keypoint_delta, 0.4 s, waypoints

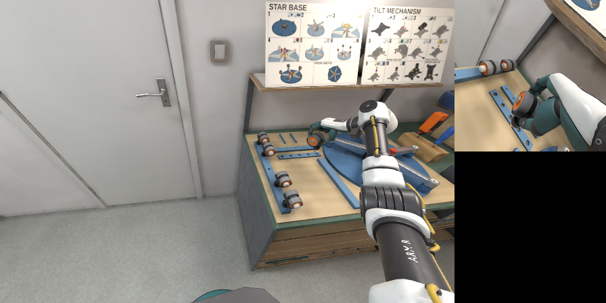R 415 434 573, -16 97 20, -57 -26 78, 46, tips 13 16 124, 21 77 125, 7 77 125, -10 43 56, -22 42 51. Base. Head -13 35. Camera 608, 2 67 74, 100 -2 0

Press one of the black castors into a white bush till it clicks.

R500500500492496512509503489t508557472i499467489m498468487r500500500l501499500 B476431534
